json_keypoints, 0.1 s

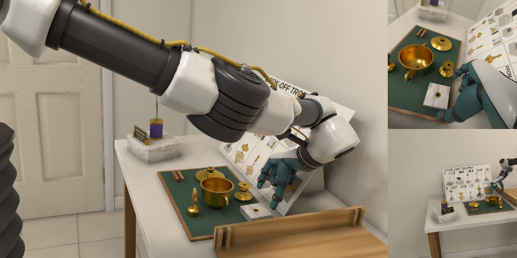R 322 -627 68, -6 32 -95, 98 19 0, 51, tips 15 1 125, 15 92 126, 6 43 75, -10 40 66, -21 39 59. Base. Camera -458 -440 498, 94 -1 -34, 1 -100 6
{"arm": {"points": [329.2, -665.7, 181.9, 286.8, -633.8, 68.5, 356.9, -620.5, 68.5], "thumb": [15.5, 1.4, 124.9], "index": [15.3, 92.3, 125.7], "middle": [6.1, 43.2, 74.7], "ring": [-9.8, 39.9, 66.2], "little": [-21.1, 38.7, 59.3]}, "base": [0.0, 0.0, 0.000]}

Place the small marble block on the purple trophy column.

{"arm": {"points": [327.7, -656.1, 153.3, 284.9, -625.0, 39.8, 355.7, -611.2, 39.7], "thumb": [15.5, -0.6, 124.9], "index": [14.3, 92.3, 125.7], "middle": [5.8, 42.6, 74.7], "ring": [-9.9, 40.0, 65.7], "little": [-20.8, 38.6, 59.2]}, "base": [-0.1, -0.1, 0.000]}
